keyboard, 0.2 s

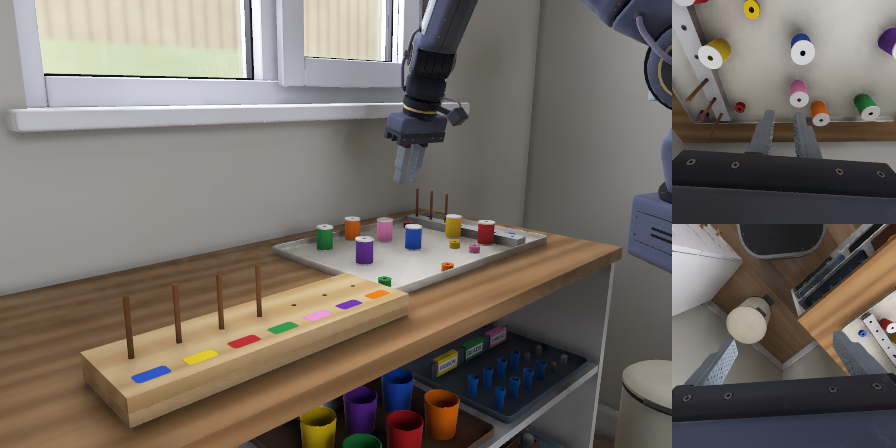R 602 -2 954, 0 100 0, -100 0 -8, 110. L 136 152 1048, -15 97 21, -82 0 -57, 22. Base. Camera 289, 0 23 97, 100 0 0

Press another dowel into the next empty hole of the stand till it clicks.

L> d33 f3 w34 e5
